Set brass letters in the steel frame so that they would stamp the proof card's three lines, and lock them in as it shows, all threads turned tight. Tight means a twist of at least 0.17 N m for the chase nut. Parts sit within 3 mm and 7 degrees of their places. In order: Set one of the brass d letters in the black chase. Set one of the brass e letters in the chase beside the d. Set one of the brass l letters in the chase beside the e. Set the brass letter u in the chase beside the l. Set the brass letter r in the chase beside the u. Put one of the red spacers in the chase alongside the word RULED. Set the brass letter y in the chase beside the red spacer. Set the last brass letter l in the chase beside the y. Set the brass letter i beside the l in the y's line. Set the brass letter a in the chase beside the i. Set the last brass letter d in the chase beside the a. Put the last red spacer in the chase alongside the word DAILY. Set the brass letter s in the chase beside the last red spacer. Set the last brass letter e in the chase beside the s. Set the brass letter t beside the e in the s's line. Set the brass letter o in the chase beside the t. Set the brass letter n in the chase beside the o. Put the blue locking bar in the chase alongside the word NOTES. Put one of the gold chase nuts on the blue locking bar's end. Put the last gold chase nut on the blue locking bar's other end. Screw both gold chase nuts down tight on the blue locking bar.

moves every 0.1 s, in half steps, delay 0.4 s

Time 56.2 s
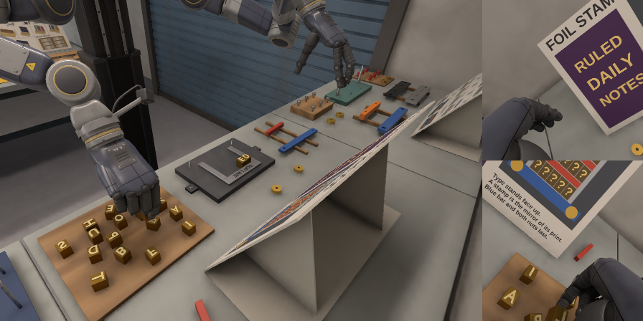C536 R463592341500600500574500433008t515530624i515562625m507544567r490540559l479539554e370512346 L550552413500600500425500566096t515512623i521394624m504394625r487393622l472396602e538543497

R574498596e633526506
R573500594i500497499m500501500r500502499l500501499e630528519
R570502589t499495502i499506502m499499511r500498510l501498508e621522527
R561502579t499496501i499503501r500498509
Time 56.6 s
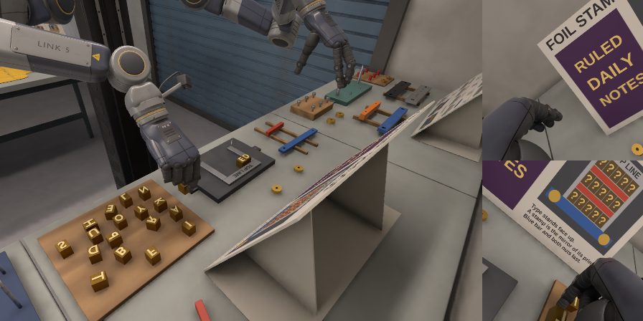C536 R478592360500600500574500433008t515530624i515562625m507544563r490542557l479540552e392519341 L550552413500600500425500566096t515512623i521394624m504394625r487393622l472396602e538543497

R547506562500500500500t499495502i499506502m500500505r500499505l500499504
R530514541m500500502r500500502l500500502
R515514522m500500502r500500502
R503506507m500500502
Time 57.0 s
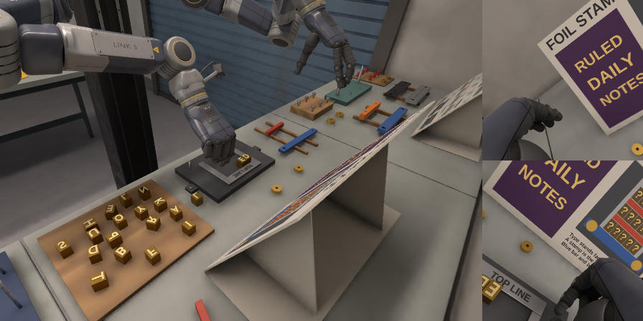C536 R495592380500600500574500433000t516536622i516556624m507544565r490542558l478540553e419524344 L550552413500600500425500566096t515512623i521394624m504394625r487393622l472396602e538543497

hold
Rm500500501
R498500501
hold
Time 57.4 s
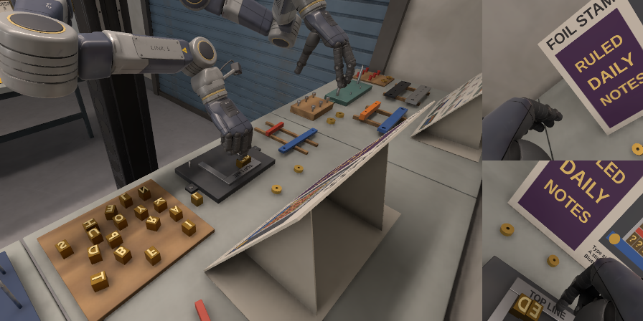C536 R503594390500600500574500433006t515531624i515562626m506543573r490540565l479539559e432528350 L551552413500600500425500566096t515512623i521394624m504394625r487393622l472396602e538543497

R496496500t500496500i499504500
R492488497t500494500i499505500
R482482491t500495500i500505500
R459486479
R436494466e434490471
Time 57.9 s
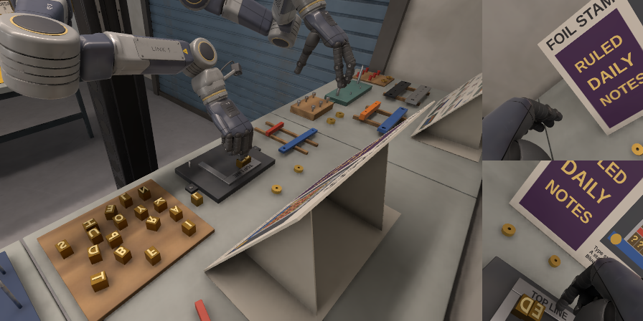C536 R503595391500600500574500433007t515531624i515562626m506543575r490540566l479539559e432528350 L551552413500600500425500566096t515512623i521394624m504394625r487393622l472396602e538543497

R413498455e407480466
R398498448e384478468
R392498444e366476477
R391500443e354474491
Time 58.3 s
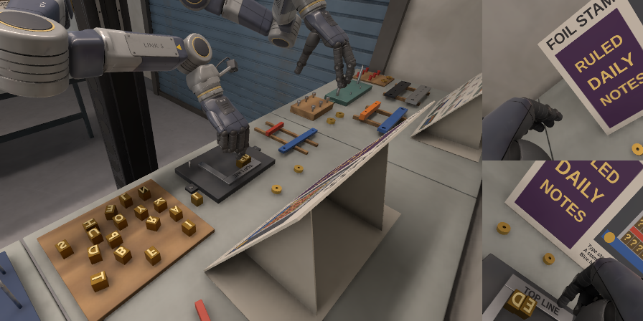C536 R499592388500600500574500433015t515526624i515567626m506543575r490540566l479539559e427527347 L551552413500600500425500566096t515512623i521394624m504394625r487393622l472396602e538543497

R394500444501498502500e353462507
R398500446e352454523
R406502451500500500500e367458538
R418506457e391464545
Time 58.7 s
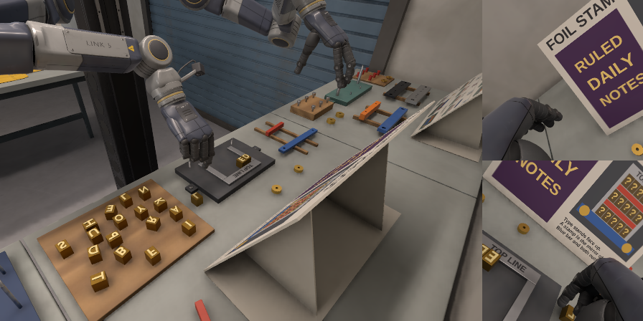C536 R478592377501600500574499433015t515526624i515568626m506543575r490540566l479539559e403523341 L550552413500600500425500566096t515512623i521394624m504394625r487393622l472396602e538543497

R433512465500500500500e417476543
R448518474e439486535
R466522483
R482522491
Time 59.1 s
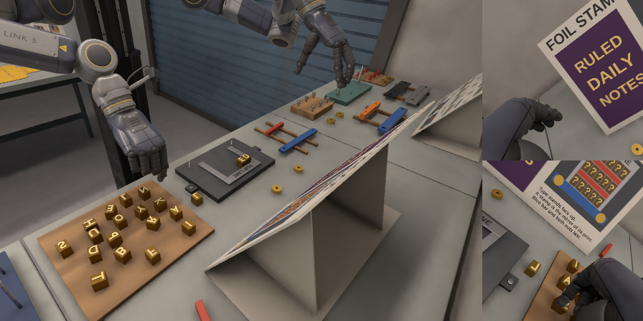C536 R456592365500600500575500433015t515526624i515568626m506543575r490540566l479539559e371514346 L550552413500600500425500566096t515512623i521394624m504394625r487393622l472396602e538543497

R492514497
hold
hold
hold
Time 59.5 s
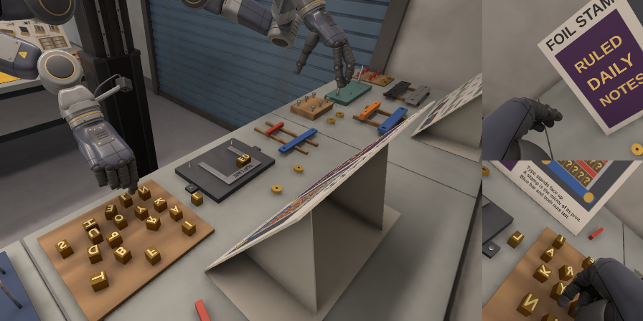C536 R444596359500600500575500434015t515526624i515568626m506543575r490540566l479539559e356511354 L550552413500600500425500566096t515512623i521394624m504394625r487393622l472396602e538542497

hold
R500510500
R501522497500498500500
R500524500
R498518501
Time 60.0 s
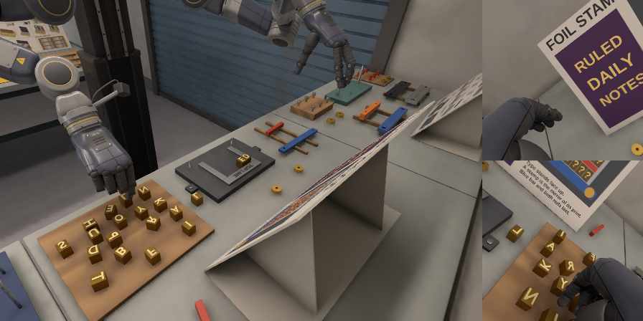C536 R443598358500600500575500433015t515526624i515568626m506543575r490540566l479539559e355512354 L550552413500600500425500566096t515512623i521394624m504394625r487393622l472396602e538542497

R498510501
hold
R499500503
hold
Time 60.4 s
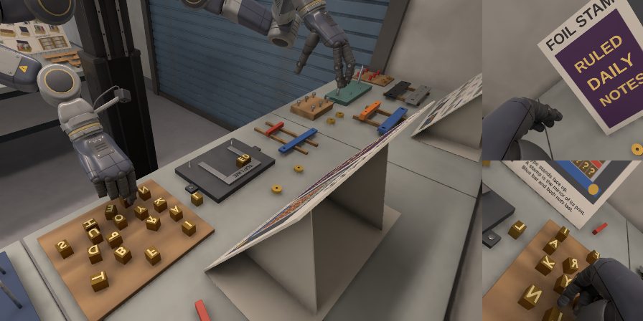C536 R444602358500600500575500434015t515526624i515568626m506543575r490540566l479539559e355516354 L550552413500600500425500566096t515512623i521394624m504394625r487393622l472396602e538542497

Rt500505500i500495500
Rt501505499i500496499m500500499
Rt501509498i501491498m500500497r500500498l500500499
Rt500501500i500498500m500501500r501500500l500500501
Rt500505499i500493499m500500499r500500499l500500499
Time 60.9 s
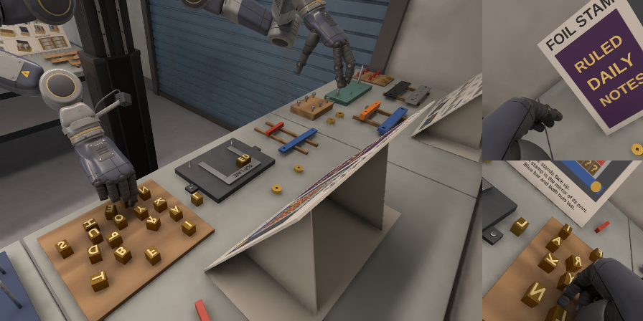C536 R444603358500600500575500434015t515526624i515568626m506543575r490540566l479539559e355518354 L550552413500600500425500566096t515512623i521394624m504394625r487393622l472396602e538542497

Rt501511497i502488496m500500497r500500497l501501498
R498494501t501514496i502486495
R498478501m500500497r500500497l501501497
R501460502t501514496m500500497r500500497
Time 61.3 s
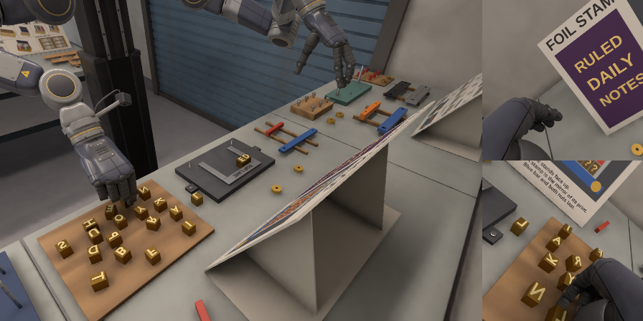C536 R444603358500600500575500434009t515530624i516564625m506544573r490540565l478539559e355518354 L550552413500600500425500566096t515512623i521394624m504394625r487393622l472396602e538542497

R511456508m500500497l500500498e518458492
R523462516m500500497r500500497l500500498e534470482
R540472525e550494470
R557480533m500500497r500501497l500501498e572518460
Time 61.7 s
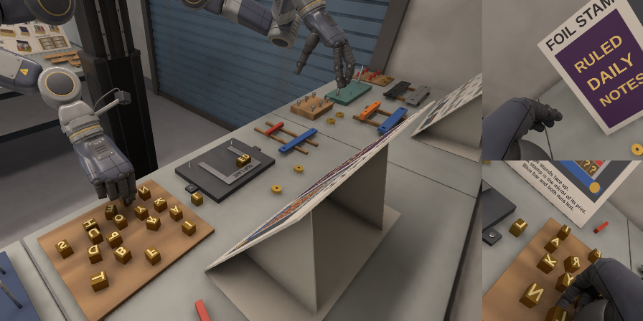C536 R444601357500600500575500434008t515530624i515562625m507544570r490540562l479540557e355516354 L550552413500600500425500566096t515512623i521394624m504394625r487393622l472396602e538542497

R578488545e608540452
R594494555e639546453
R606496561498502501500m500501498r500501499l500501498e662544464
R611498563e664542483
